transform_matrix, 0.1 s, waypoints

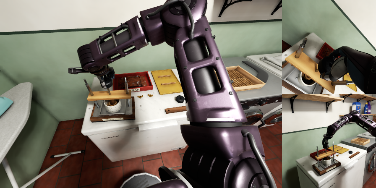R 545 -90 239, 0 0 -100, 90 -43 0, 47, tips 13 11 105, 18 70 105, 4 70 106, -11 63 102, -23 65 92. Base. Head -30 46. Camera 122 -42 570, 59 -35 -73, -50 -86 0
matrix: 0.434 0.901 -0.001 0.545 0.901 -0.434 0.004 -0.090 0.003 -0.003 -1.000 0.239; gripper: 0.047; thumb: 0.013 0.011 0.105; index: 0.018 0.070 0.105; middle: 0.004 0.070 0.106; ring: -0.011 0.063 0.102; little: -0.023 0.065 0.092
base: 0.000 0.000 0.000
head: -0.528 0.811

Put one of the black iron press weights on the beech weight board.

matrix: 0.433 0.901 -0.005 0.544 0.901 -0.433 -0.006 -0.090 -0.008 -0.002 -1.000 0.236; gripper: 0.032; thumb: 0.015 0.047 0.094; index: 0.017 0.050 0.102; middle: 0.005 0.056 0.103; ring: -0.010 0.060 0.102; little: -0.023 0.064 0.092
base: -0.001 0.000 0.000
head: -0.512 0.816
